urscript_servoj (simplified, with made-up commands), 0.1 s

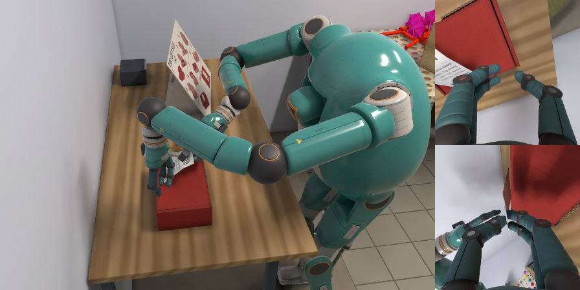R joints 67 41 -65 121 11 -60 -96, 505 52 157, 72 54 -44, -52 0 -85, 0, tips 0 -8 145, 12 4 145, -12 7 147. L joints 87 38 -54 64 74 -102 -75, 592 164 149, 0 5 -100, 43 90 4, 24, tips 0 21 145, 12 -20 147, -12 -20 147. Torso joints 468. Base. Camera 551 963 915, -11 -78 -62, -99 14 0
right: servoj([1.1656, 0.7094, -1.1339, 2.1097, 0.1962, -1.0495, -1.6826])
right: rq_move(255)
right: set_thumb([0.000, -0.008, 0.145])
right: set_index([0.012, 0.004, 0.145])
right: set_middle([-0.012, 0.007, 0.147])
left: servoj([1.5166, 0.6564, -0.9343, 1.1146, 1.2883, -1.7775, -1.3031])
left: rq_move(207)
left: set_thumb([0.000, 0.021, 0.145])
left: set_index([0.012, -0.020, 0.147])
left: set_middle([-0.012, -0.020, 0.147])
set_torso([0.468])
set_base([0.000, 0.000, 0.0000])

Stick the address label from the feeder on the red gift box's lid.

right: servoj([1.1433, 0.7090, -1.1458, 2.0981, 0.1709, -1.0208, -1.6828])
right: set_thumb([0.000, -0.002, 0.143])
right: set_index([0.012, -0.002, 0.142])
right: set_middle([-0.012, 0.002, 0.145])
left: servoj([1.5267, 0.6054, -0.9426, 1.0909, 1.2750, -1.7697, -1.2771])
left: set_thumb([0.000, 0.022, 0.145])
left: set_index([0.012, -0.020, 0.146])
left: set_middle([-0.012, -0.021, 0.147])
set_base([0.000, 0.000, -0.0001])
